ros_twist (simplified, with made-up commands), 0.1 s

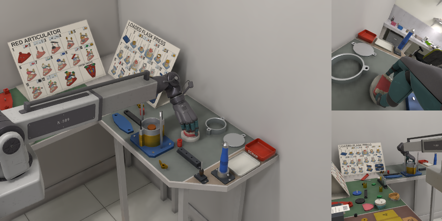R 801 -9 881, 19 -2 -98, -13 -99 0, 32, tips 15 9 122, 15 77 123, 6 35 84, -8 31 75, -18 32 68. Base. Camera -122 -1188 2029, 45 68 -57, 83 -56 -1

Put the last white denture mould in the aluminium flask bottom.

twist: {linear: {x: 0.000, y: 0.000, z: 0.000}, angular: {x: 0.00, y: 0.00, z: 0.00}}
gripper: {position: 0.015}
thumb: {thumb_x: 0.013, thumb_y: 0.050, thumb_z: -0.006}
index: {index_x: 0.010, index_y: -0.043, index_z: -0.009}
middle: {middle_x: 0.001, middle_y: -0.010, middle_z: -0.029}
ring: {ring_x: 0.001, ring_y: -0.007, ring_z: -0.025}
little: {little_x: 0.006, little_y: 0.007, little_z: -0.026}
cmd_vel: {linear: {x: 0.000, y: 0.000}, angular: {z: 0.00}}
